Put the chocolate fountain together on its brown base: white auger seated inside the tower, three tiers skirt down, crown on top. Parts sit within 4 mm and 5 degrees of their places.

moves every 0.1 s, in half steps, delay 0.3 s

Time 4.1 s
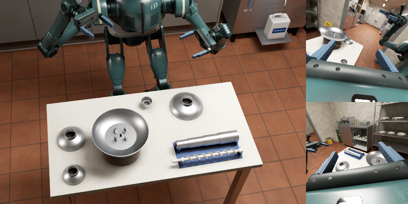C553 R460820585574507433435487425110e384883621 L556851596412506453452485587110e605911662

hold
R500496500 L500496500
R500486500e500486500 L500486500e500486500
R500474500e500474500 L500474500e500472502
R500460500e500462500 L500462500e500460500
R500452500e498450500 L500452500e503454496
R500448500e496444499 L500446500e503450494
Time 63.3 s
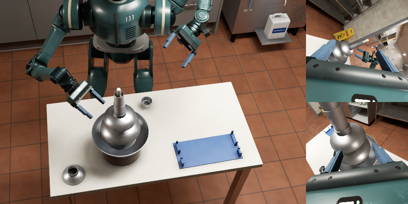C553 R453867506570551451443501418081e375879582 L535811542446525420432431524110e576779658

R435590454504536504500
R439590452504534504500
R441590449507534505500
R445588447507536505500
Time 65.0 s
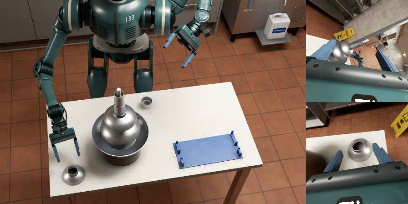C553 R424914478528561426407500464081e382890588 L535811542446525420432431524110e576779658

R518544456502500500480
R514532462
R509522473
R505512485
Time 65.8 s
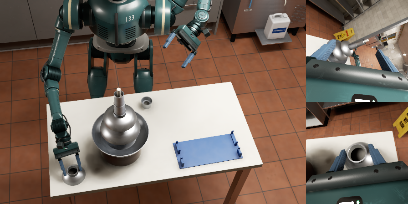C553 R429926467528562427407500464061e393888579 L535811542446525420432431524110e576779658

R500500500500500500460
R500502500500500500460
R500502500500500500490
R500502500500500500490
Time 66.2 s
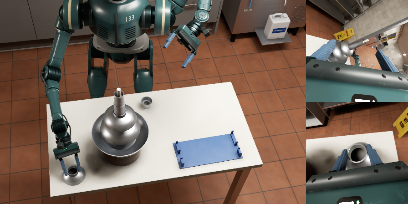C553 R429926467528562427407500464049e393888579 L535811542446525420432431524110e576779658

R500502500500500500490
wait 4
R500472502
R500442502
R504408502500496500500
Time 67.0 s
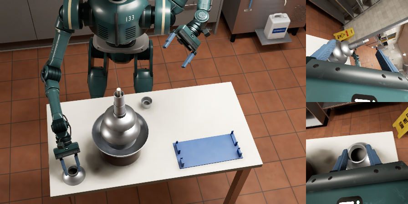C553 R429926467528561426407500464048e393888579 L535811542446525420432431524110e576779658

R511394507500492500500
R515388509500490500500e483476486
R517388510500488500500e488474483
R517388512500486500500
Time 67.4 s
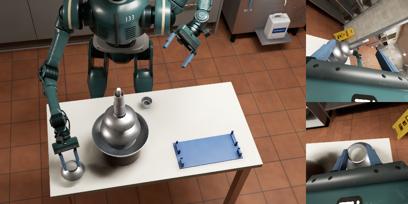C553 R430910467530562427408500462048e389884578 L535811542446525420432431524110e576779658

R517388512498486500500
R519390512498486500500
R521390514500486500500
R521388514500486500500
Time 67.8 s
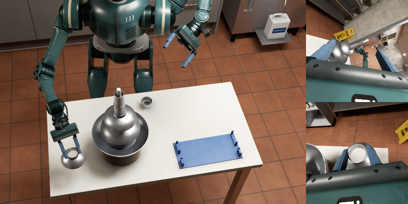C553 R433886470536562430411500454048e387878574 L535811542446525420432431524110e576779658

R521390514500488500500
R521390514500488500500
R522392516500486500500e515444470
R524392516500486500500e519442472
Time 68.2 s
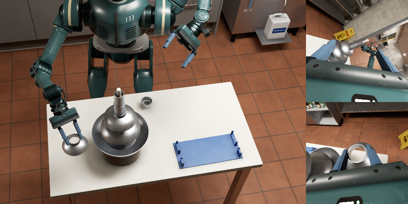C553 R438863472543562434416500446048e386867567 L535811542446525420432431524110e576779658

R526392518498488500500e522440474
R528392519498488500500
R530394521500486500500
R537396525500486498500
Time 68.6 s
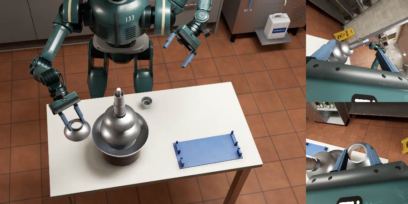C553 R443840476549562438421500438048e390854561 L535811542446525420432431524110e576779658

R543400528500488500500
R556412537500488500500
R569428546500488500500
R582452554498488500500
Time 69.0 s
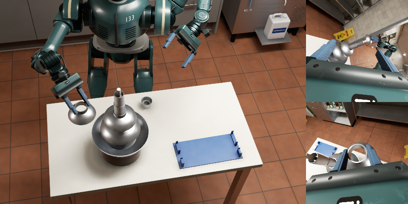C553 R450817480554561443427500431048e396838557 L535811542446525420432431524110e576779658

R588472560498488500500e543490492
R590488560500490500500
R588498556502492500500
R571502545500494500500
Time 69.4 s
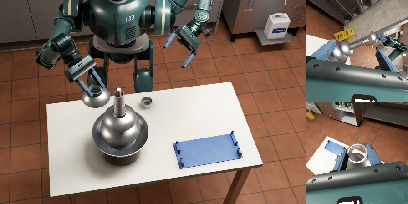C553 R467806491559561447434499425048e404831555 L535811542446525420432431524110e576779658

R549504533
R526504518
hold
hold
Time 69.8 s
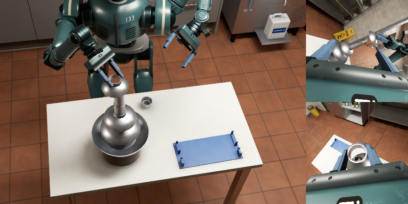C553 R482806501561561450437499422048e411832555 L535811542446525420432431524110e575779658

hold
hold
R498524498
R498550496502500500500
R498568496
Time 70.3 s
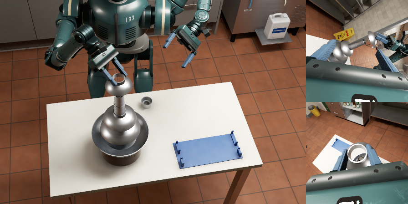C553 R483806502561561450437500422048e411832555 L535811542446525420432431524110e575779658

R498570498e486562505
R498560500
R500540500
R500520500
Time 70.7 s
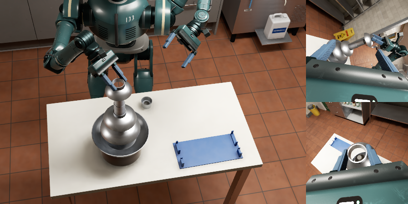C553 R483817502561562451437500422048e408842555 L535811542446525420432431524110e575779658

R500506500
hold
hold
R500502500
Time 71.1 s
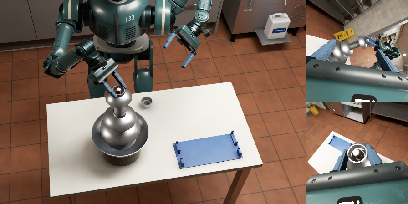C553 R483825502561562451437500422048e407847556 L535811542446525420432431524110e576779658

R500506502
R500510502
R500510500
R500510500
R500510502
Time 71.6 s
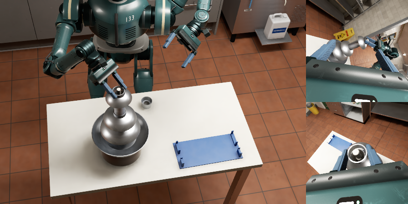C553 R483826502561562451437500422048e407848556 L535811542446525420432431524110e576779658

R500508500
R500502500
hold
hold
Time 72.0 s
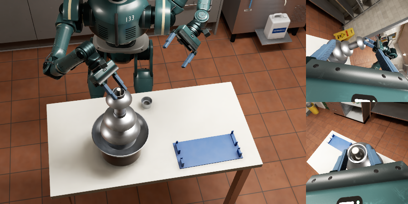C553 R483828502561562451437500422048e406849556 L535811542446525420432431524110e576779658

R500522500
R500544500500502500500
R500552500
R500544500
R500534500
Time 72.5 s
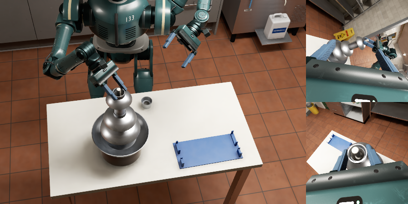C553 R483831502561562451437500422048e405853557 L535811542446525420432431524110e576779658

R500526500
hold
R500504500
hold
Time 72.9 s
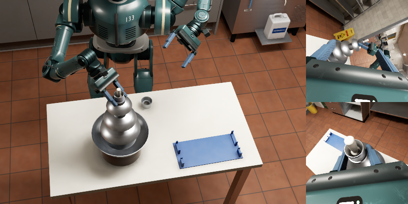C553 R483840502561562450437500423048e404858559 L535811542446525420432431524110e576779658

hold
R500500500500500500520
hold
hold
hold
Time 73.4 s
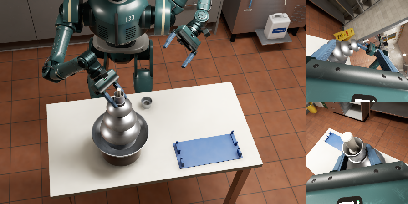C553 R483841502561562450437500423049e403858559 L535811542446525420432431524110e576779658

hold
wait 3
R480496518
R455490536e469514511
R439492556500498500500
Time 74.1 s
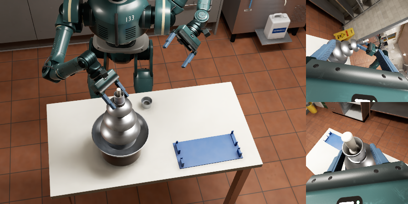C553 R483841502561562450437500423068e403858559 L535811542446525420432431524110e576779658

R438502568500494502519
R459530578500488504500
R486558582501480506500
R510578579503476506500
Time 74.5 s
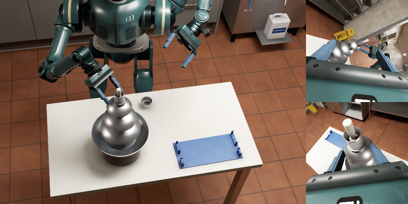C553 R474839511562562451438500422068e394862562 L535811542446525420432431524110e576779658

R523586576503474506500
R531588571503472506500
R534588565503472506500e501554536
R538590563503472506500
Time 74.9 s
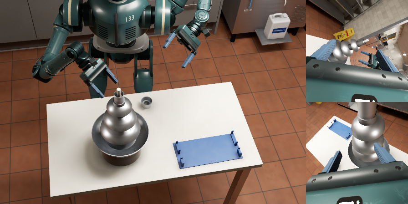C553 R472852528566564460449499414087e388873570 L535811542446525420432431524110e576779658

R542590562501472506500
R540590560501474506500
R540588560503474506500
R540588558503472506500
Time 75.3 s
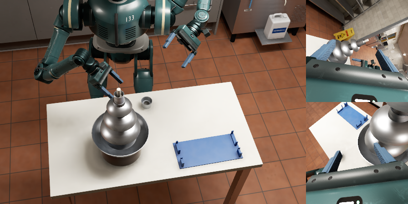C553 R479871542570567475468498405087e388884578 L535811542446525420432431524110e576779658

R542588558503472506500
R542590556503474506500
R543588554503474506500
R547588548501476506500
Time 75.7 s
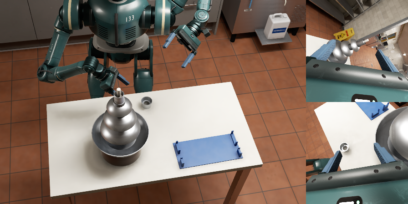C553 R488890555570571490488498401087e390891584 L535811542446525420432431524110e576779658

R548584542500480504500
R543566530502488502500
R532546517502494502500e528518515
R517524506e517512510
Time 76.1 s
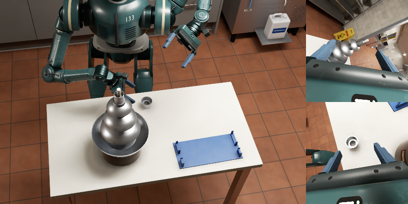C553 R498909566568574504506499400087e395896588 L535811542446525420432431524110e576779658

R506508501
hold
hold
hold
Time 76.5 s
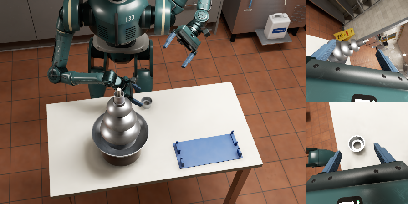C553 R503918570567574507511500401087e399899590 L535811542446525420432431524110e576779658

hold
R514522503
R529544505
R541556508
R545552506500502500480
R539542504
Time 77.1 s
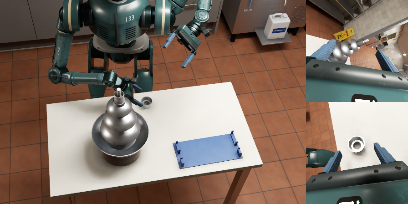C553 R505921570566574507511500401087e401900591 L535811542446525420432431524110e576779658

R526530501
R512516503
hold
hold
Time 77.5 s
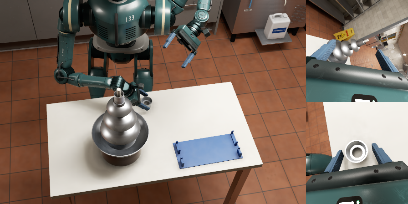C553 R513930571566574507510500401069e408902593 L535811542446525420432431524110e576779658

R500500500500500500460
R500500500500500500460
R500500500500500500460
R500500500500500500460
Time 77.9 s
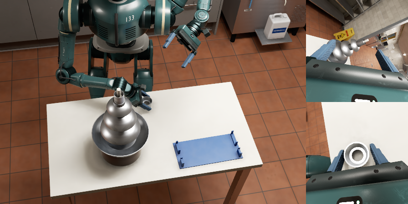C553 R514932572567574507510500401067e408903593 L535811542446525420432431524110e576779658

R500500500500500500490
R500500500500500500490
R500500500500500500490
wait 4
R500470498
R498440496
R495412492500504500500
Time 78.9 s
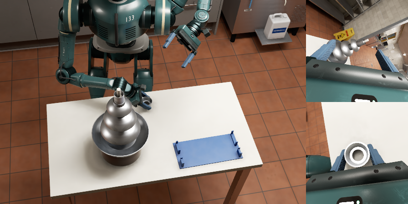C553 R514932572567574507510500401056e408903593 L535811542446525420432431524110e576779658

R493398487500506500500
R490390481500510500500e517476464
R490390477500512500500e520472462
R490390475500512500500e522466458
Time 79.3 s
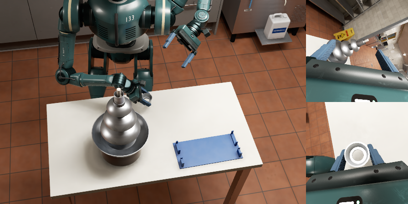C553 R514918570567574505508500400056e409899588 L535811542446525420432431524110e576779658

R488390475500512500500e524460454
R487392473500512500500e526456453
R487392471500512500500e527450451
R487392471500510500500e529444451
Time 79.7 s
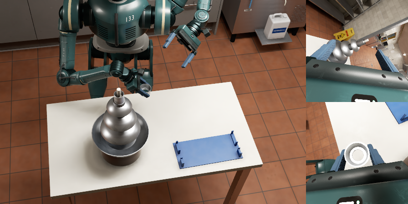C553 R512894565567574500499500400056e413892579 L535811542446525420432431524110e576779658

R485392469500512500500e528440453
R485394467500512500500e522430454
R487394467500512500500e505412449
R485394465500512500500e489396449
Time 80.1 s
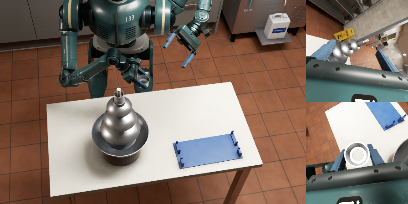C553 R509871559567574494491500400056e419880569 L535811542446525420432431524110e576779658

R482394464500512500500e484392455
R482396460500512500500e483396466
R482398458500512500500e486400475
R477400450500512498500e492410485
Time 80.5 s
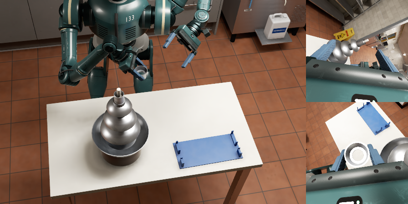C553 R506848551566575488481500402056e419860558 L535811542446525420432431524110e576779658

R475406444498512500500e485414491
R469418433498512500500e476416496 Le504500500
R466430421500512500500e480428500
R461448409500512498500 Le496502502
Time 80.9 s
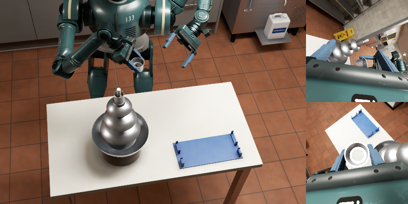C553 R501827541564574482473501404056e416840554 L535811542446525420432431524110e576779658

R458464402500512498500
R456482400500510500500
R457490404498508500500
R466502421498506500500
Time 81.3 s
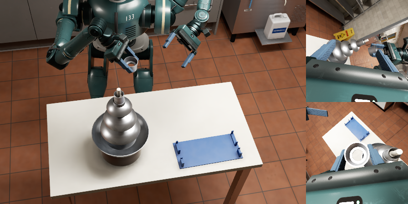C553 R493813523562574476464500407056e413828555 L535812542446525420432431524110e576779658

R477504444
R487504471
hold
hold
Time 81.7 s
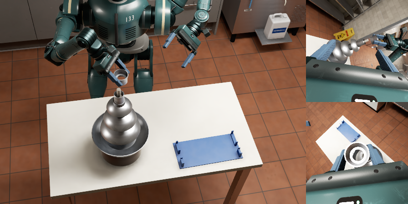C553 R485812505561575473459500409056e412824555 L535811542446525420432431524110e576779658

hold
R502516498
R500534496
R500544498
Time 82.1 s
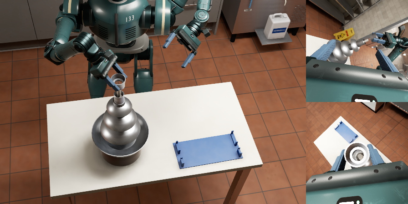C553 R484812502561574472459500409056e412824555 L535811542446525420432431524110e576779658

R500542498
R500534500
R500526500
hold
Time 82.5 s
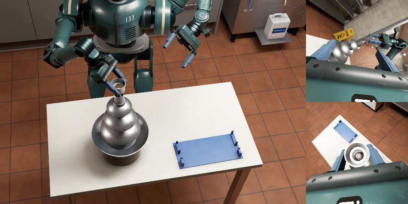C553 R484820502561574473459500409056e410830555 L535811542446525420432431524110e576779658

R500504500
hold
hold
R500502500
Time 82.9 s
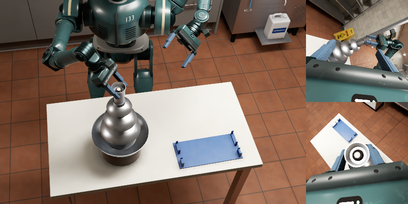C553 R484824502561575473459500409056e409833555 L535811542446525420432431524110e576779658

R500508500
R500512502
R500512502
R502510502500500498500
R502512500
R500512500
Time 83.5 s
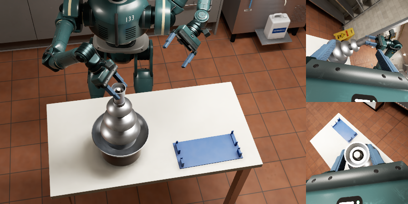C553 R484826502561575473459500409056e408834555 L535811542446525420432431524110e576779658

R500512500
R500508500
R500504500
hold
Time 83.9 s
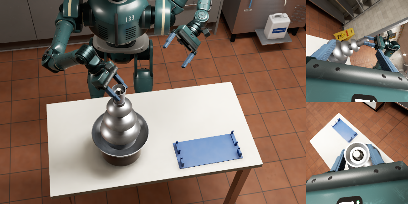C553 R484828502561574473459500409056e407836555 L535811542446525420432431524110e576779658

hold
R500502500500500500519
hold
R500502500
hold
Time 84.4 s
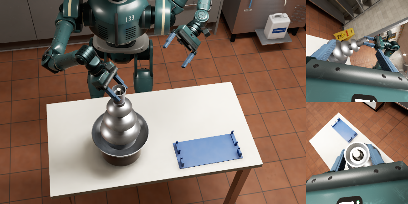C553 R484828502561574472459500409060e407837555 L535811542446525420432431524110e576779658

hold
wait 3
R484480506
R467460515
R451446529
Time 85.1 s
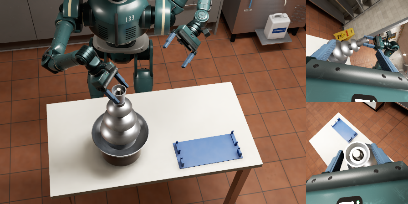C553 R484829502561574472459500409075e407837555 L535811542446525420432431524110e576779658

R444446544
R442454562500500502500
R445468578e439492516
R450480587e432498521
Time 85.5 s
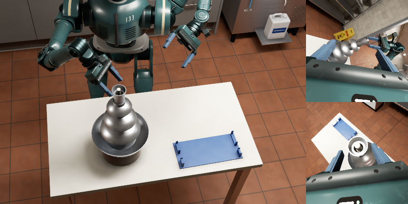C553 R475819508562574472459500409075e401833556 L535811542446525420432431524110e576779658

R454488587e430490525
R465494570e442490524
R475498551e465494515
R489500527
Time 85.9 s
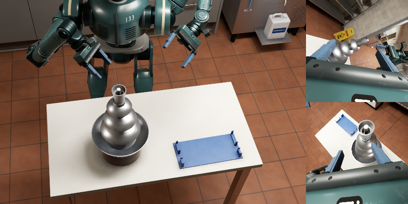C553 R464813525561574472459500409075e388831560 L535811542446525420432431524110e576779658

R497500508500500500500
hold
hold
hold
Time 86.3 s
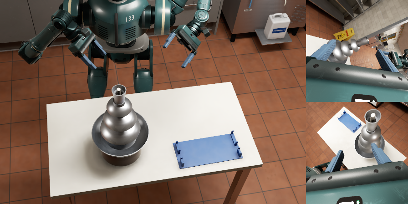C553 R461813532561574472459500409075e383831562 L535811542446525420432431524110e576779658

hold
hold
hold
hold
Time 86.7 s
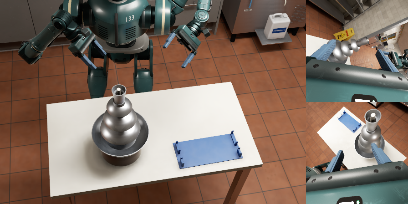C553 R461813532561574472459500409075e383831562 L535811542446525420432431524110e576779658

hold
hold
hold
hold
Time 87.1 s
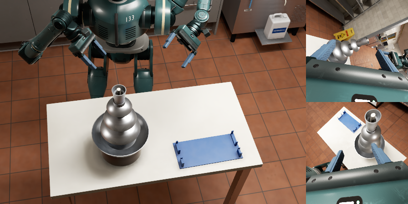C553 R461813532561574472459500409075e383831562 L535811542446525420432431524110e576779658

done
